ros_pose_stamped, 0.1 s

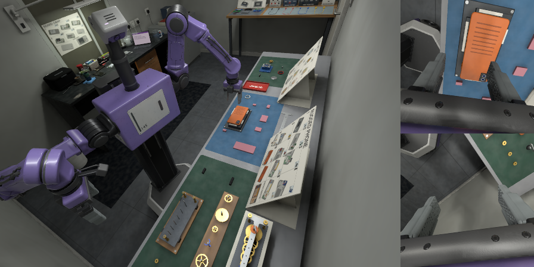R 369 -390 292, 0 0 -100, 97 -25 0, 94. L 295 432 132, 0 0 -100, 97 23 0, 67. Base. Camera 822 -306 801, -54 45 -71, 74 66 -14
right_pose: {position: {x: 0.3693, y: -0.3898, z: 0.2920}, orientation: {x: 0.791, y: 0.612, z: 0.000, w: 0.003}}
right_gripper: {position: 0.0940}
left_pose: {position: {x: 0.2947, y: 0.4322, z: 0.1315}, orientation: {x: 0.622, y: 0.783, z: 0.000, w: 0.001}}
left_gripper: {position: 0.0670}
base: {forward: 0.0000, left: 0.0000, turn_left: 0.000}

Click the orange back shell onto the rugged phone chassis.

right_pose: {position: {x: 0.3696, y: -0.3899, z: 0.2916}, orientation: {x: 0.791, y: 0.612, z: 0.000, w: 0.002}}
left_pose: {position: {x: 0.3145, y: 0.4301, z: 0.1035}, orientation: {x: 0.622, y: 0.783, z: 0.000, w: 0.001}}
left_gripper: {position: 0.0461}
base: {forward: -0.0001, left: 0.0000, turn_left: 0.000}
